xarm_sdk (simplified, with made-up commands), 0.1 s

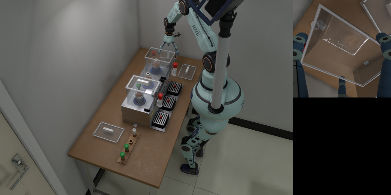R 391 -397 867, 0 0 -100, -30 95 0, 142, tips 0 -83 146, 71 41 146, -71 41 146. Base. Camera -76 1237 2078, 26 -64 -72, -93 -36 -2
arm.set_servo_cartesian([391.0, -397.1, 867.0, -179.8, -0.1, -162.7])
arm.set_gripper_position(850)
arm.move_thumb(0.0, -82.7, 146.2)
arm.move_index(71.4, 40.9, 146.0)
arm.move_middle(-70.9, 40.9, 146.3)
base.move(0.0, 0.0, 0.0)

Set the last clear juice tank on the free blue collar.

arm.set_servo_cartesian([390.8, -397.1, 867.0, -179.8, -0.1, -162.7])
arm.set_gripper_position(747)
arm.move_thumb(0.0, -61.5, 151.9)
arm.move_index(42.5, 24.7, 152.6)
arm.move_middle(-42.6, 25.3, 152.2)
base.move(-0.2, 0.2, 0.0)
